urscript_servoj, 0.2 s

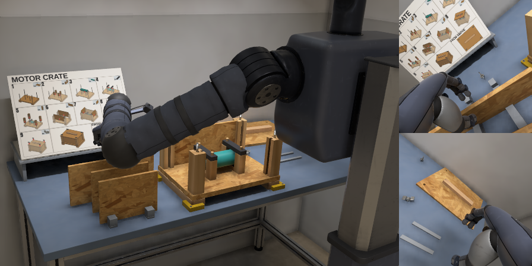R joints 36 58 -33 85 55 -59 15, 603 -439 200, 0 0 -100, 100 -1 0, 63, tips 15 8 124, 24 85 125, 6 85 125, -10 40 66, -21 39 59. L joints 30 55 -34 92 45 -58 26, 587 380 160, 0 0 -100, -100 -1 0, 34, tips 15 -22 125, 24 -71 126, 7 -71 126, -10 -40 66, -22 -39 60. Torso joints 777. Base. Camera -695 807 737, 81 -47 -35, -49 -87 4
servoj([0.6300, 1.0156, -0.5758, 1.4816, 0.9584, -1.0256, 0.2639]) # right
rq_move(89) # right
set_thumb([0.015, 0.008, 0.124]) # right
set_index([0.024, 0.085, 0.125]) # right
set_middle([0.006, 0.085, 0.125]) # right
set_ring([-0.010, 0.040, 0.066]) # right
set_little([-0.021, 0.039, 0.059]) # right
servoj([0.5307, 0.9514, -0.5989, 1.6062, 0.7802, -1.0150, 0.4474]) # left
rq_move(164) # left
set_thumb([0.015, -0.022, 0.125]) # left
set_index([0.024, -0.071, 0.126]) # left
set_middle([0.007, -0.071, 0.126]) # left
set_ring([-0.010, -0.040, 0.066]) # left
set_little([-0.022, -0.039, 0.060]) # left
set_torso([0.777])
set_base([0.000, 0.000, 0.0000])

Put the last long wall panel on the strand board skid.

rq_move(88) # right
set_index([0.024, 0.085, 0.126]) # right
set_ring([-0.010, 0.040, 0.065]) # right
servoj([0.5067, 0.9318, -0.6076, 1.5770, 0.7556, -0.9744, 0.4457]) # left
set_thumb([0.014, -0.022, 0.125]) # left
set_index([0.023, -0.071, 0.126]) # left
set_base([0.000, 0.000, -0.0001])
